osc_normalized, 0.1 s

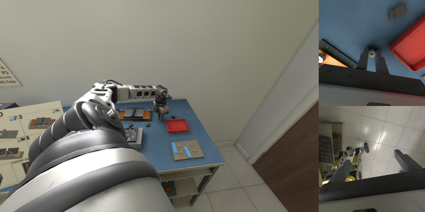R 280 -356 1143, 0 0 -100, 0 -100 0, 110. L 387 524 866, 0 0 -100, 0 -100 0, 18. Base. Head 57 36. Camera 87 74 1360, 44 68 -58, 84 -54 0

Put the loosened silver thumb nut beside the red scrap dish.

[0.000, 0.000, 0.000, 0.000, 0.000, 0.000, -1.00, 0.000, 0.000, 0.000, 0.000, 0.000, 0.000, 0.39, 0.000, 0.000, 0.000, 0.000, 0.000]
